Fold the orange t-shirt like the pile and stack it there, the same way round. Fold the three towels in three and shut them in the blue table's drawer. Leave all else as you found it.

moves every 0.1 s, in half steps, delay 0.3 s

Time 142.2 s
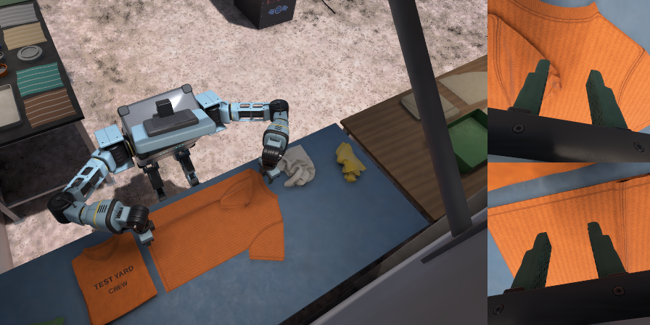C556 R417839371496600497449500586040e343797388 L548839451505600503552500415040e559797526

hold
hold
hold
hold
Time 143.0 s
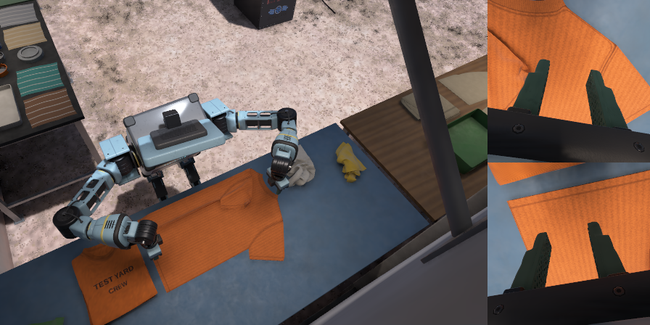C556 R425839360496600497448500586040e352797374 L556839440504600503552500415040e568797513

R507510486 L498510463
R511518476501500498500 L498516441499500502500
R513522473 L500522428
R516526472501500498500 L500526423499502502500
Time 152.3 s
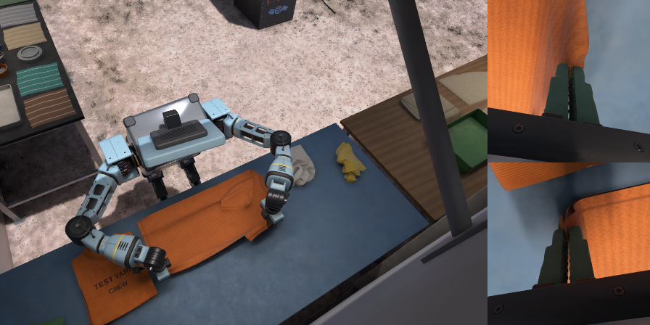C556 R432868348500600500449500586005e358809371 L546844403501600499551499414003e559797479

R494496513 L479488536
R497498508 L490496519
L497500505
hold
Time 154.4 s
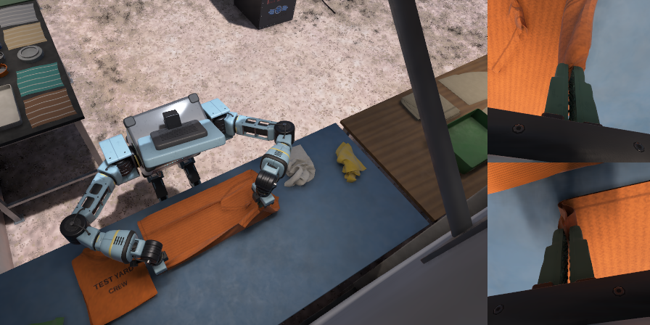C556 R429866353500600499449501586005e353809372 L537838418500600500551500414003e563795490

R492510512488500492500e473500511 L474540547
R493512510488500492500 L475540546
R493512510487500494500 L474542543
R493512510489500495500 L474544543
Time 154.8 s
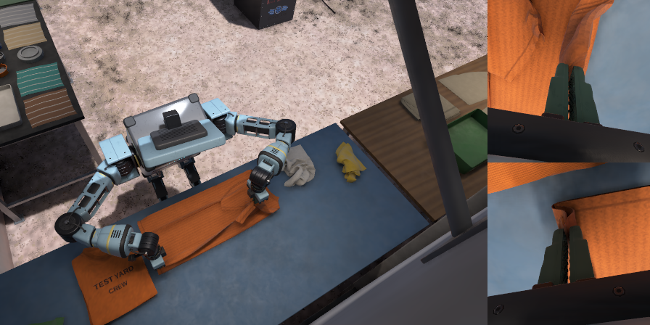C556 R427868356506599489449513585005e347810374 L531845427500600500551500414003e565797496

R495510508490500493500 L475544541
R493510510488500492500 L476546540
R493512510487500494500 L477548538
R493512510487500494500 L479548539
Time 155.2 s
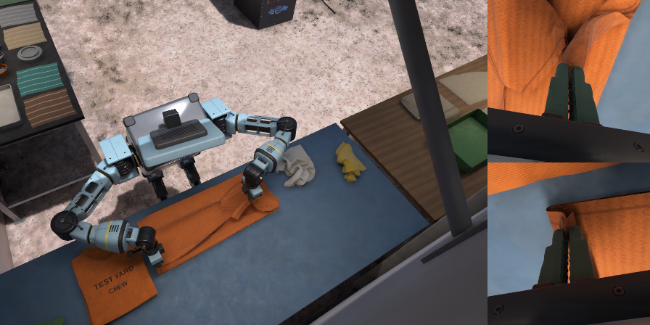C556 R426871358511597481450523584005e343810376 L526854437500600500551500414003e567801502

R492512512487500494500 L480550537
R492512512488500492500 L479550536
R492512512488500492500 L479548536
R493510510490500493500 L483538530
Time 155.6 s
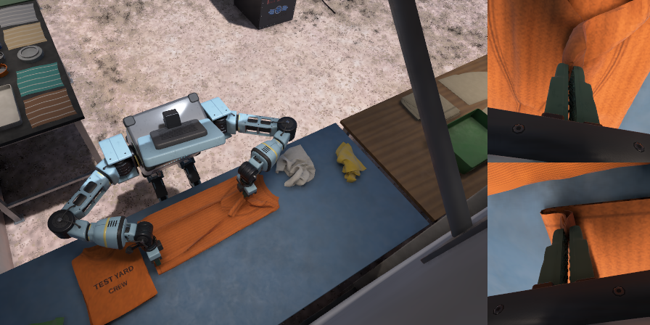C556 R424873361517595472451532581005e338812378 L521864445500600500551500414003e568806506

R496508509492500495500 L488528521
L493514510
L498504503
hold
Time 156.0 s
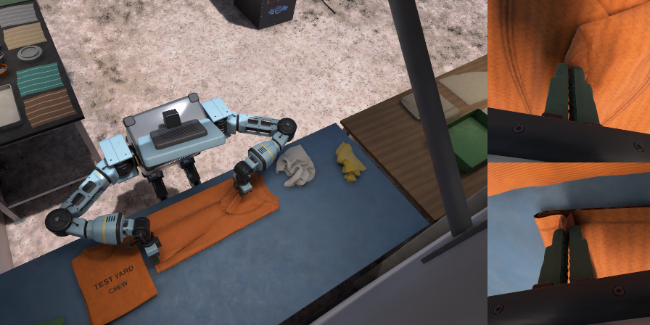C556 R423876363522591464453542578004e334814381 L516874453500600500551500414003e569811509

hold
R497498505502500501526 L497498505503500502526
R493498510505500503500 L492498512508500505500
R488500521508500505500 L487498523512500508500e500494500
R482502531512500508500 L482500531516500508500e501496498
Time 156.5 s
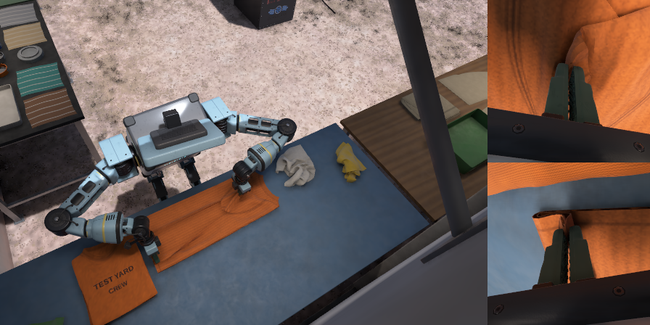C556 R423876364523590463454544577004e334814381 L515876454500600500551500414003e569812509

R479502536515500510500 L480500535518500509500
R479502536516500508500 L480500535517500511500
R480500537518500509500e499492502 L480498535515500510500
R480496537517500511500e498486499 L481494533516500508500
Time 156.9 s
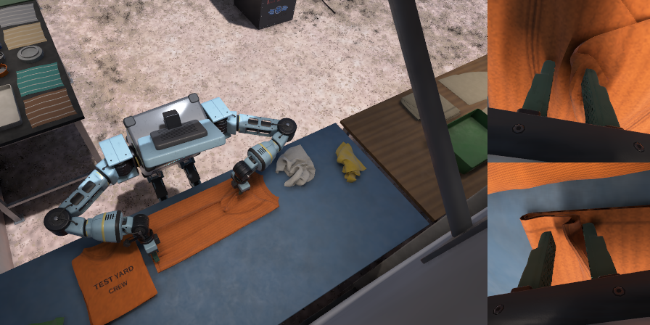C556 R420876368519593468452537580030e333814381 L513876458495600509551510415029e569811509

R480494537518500509500 L483490530516500508500
R480492535518500509500 L485488526513500509500
R484492528515500510500 L487488523512500508500
R488494521510500507500 L492492516508500505500
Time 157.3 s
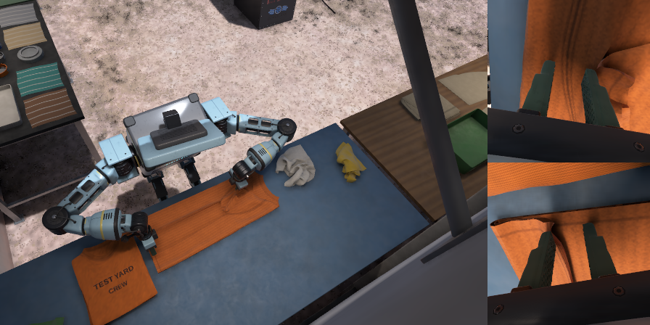C556 R415876376512597480450524583030e332812382 L508875466488597520550524417029e569812509

R495496511505500503500 L496496507505500503500
L499498502
hold
hold
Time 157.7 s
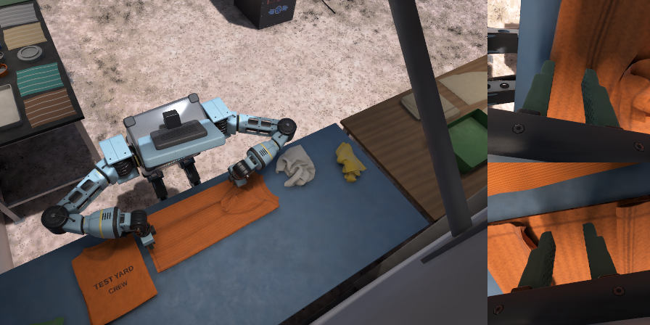C556 R412874382506599490449512585030e331811382 L505873471483594528548533419029e569812510

R500486500504500501514 L509484494497500498514
R500470500506500502500 L520466487493500496500e499474509
R498452499507500504500 L532448480490500493500
R498440499510500507500 L541436474487500491500
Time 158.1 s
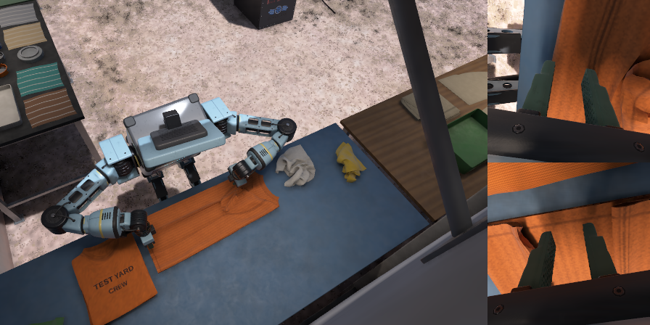C556 R411874383505599491449511585030e332811382 L505873471482594529548534419029e569812510

R498434499511500505500 L548432474487500491500
R498434499508500505500 L553434475488500492500
R498436496 L554434476490500493500
R498436492e501474503 L556434477491500492500
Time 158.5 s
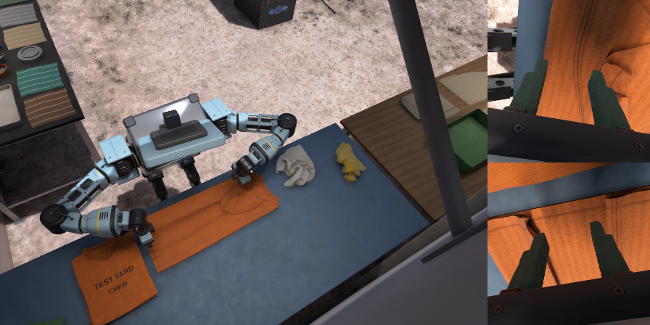C556 R411864382502600496449504586044e332808382 L512862467487597522550526417043e569806514

R497436491e501472503 L558438478493500493500
R495436489 L560438477493500493500
R495438489501500498500 L564440480493500493500e497480515
R493438488 L564442482493500493500
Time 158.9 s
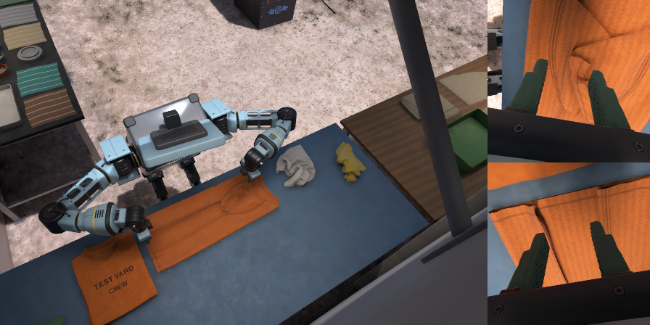C556 R411850381500600500449500586044e334803381 L524847461492599514551516415043e569801519

R493438486500500500500 L566444484494500494500
R493440486 L569446483494500494500
R491442485 L571448482493500493500
R491444485 L569450486493500493500
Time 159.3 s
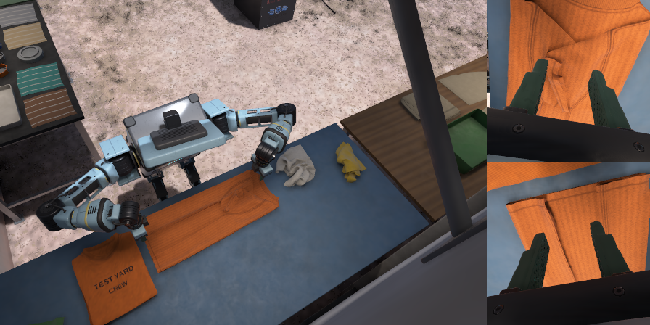C556 R409836379501600500449500586044e334798382 L537834457497600509551509415043e568797522

R493454488 L557460490494500494500
R494466491 L540474493496500495500
R497484493 L522488495
hold
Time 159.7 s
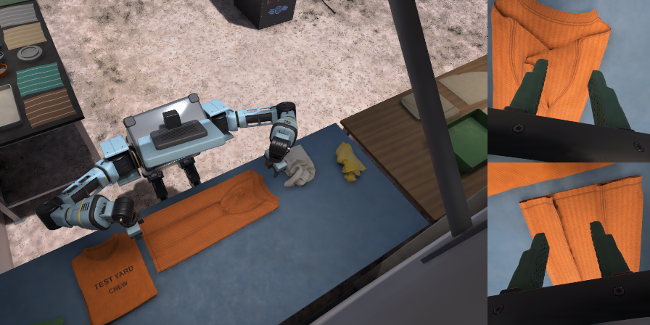C556 R408824375500600500449500586044e335795382 L552823454501600504552503414043e568795522

hold
L500500500
hold
B499503500
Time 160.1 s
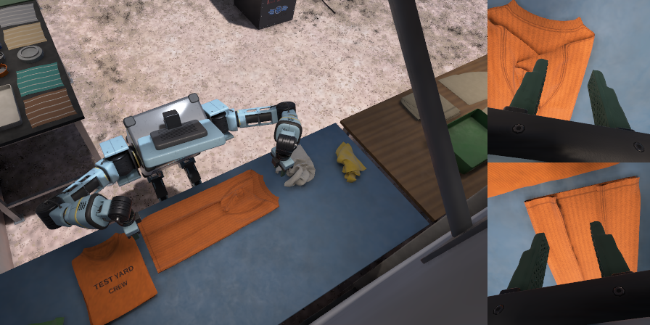C556 R407819374500600500449500586044e336793382 L558819453503600502551500414043e567794522

B497507500
B495512500
B494518500
B493523500
B491526500
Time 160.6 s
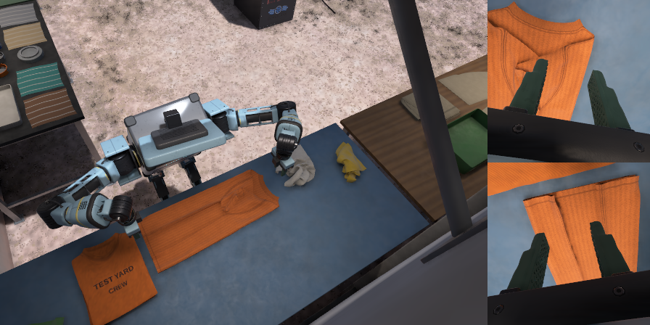C556 R408819375500600500449500586044e337794383 L559819454503600502552500414043e568794523

B490529500
B489532500
B488534500
B487536500
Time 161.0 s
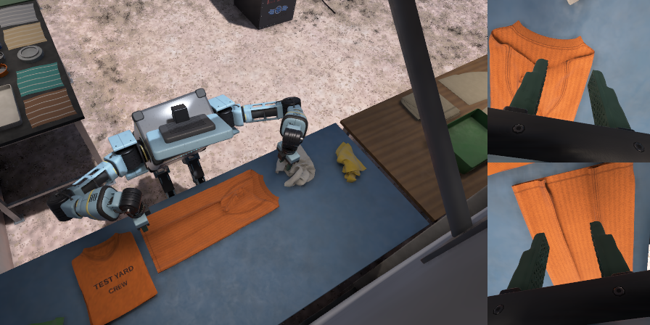C556 R415819384500600500449500586044e343794390 L566819463503600502552500414043e575794531

B487537500
B487537500
B488536500
B489534500
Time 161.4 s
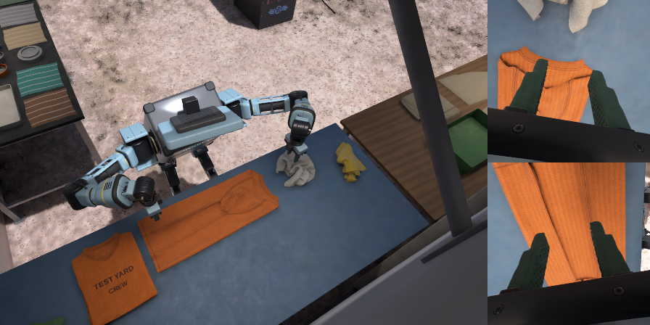C556 R425819396500600500449500586044e353794402 L577819475503600502552500414043e584794543

B489531500
B490529500
B491526500
B492521500
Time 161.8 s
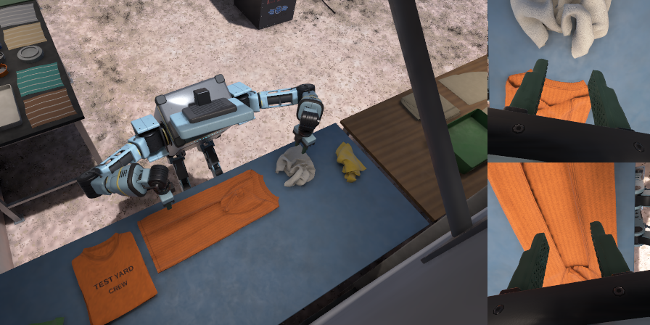C556 R436819409500600500449500586044e364794415 L587819488503600502552500414043e595794555

B494516500
B496512500
B498507500
hold
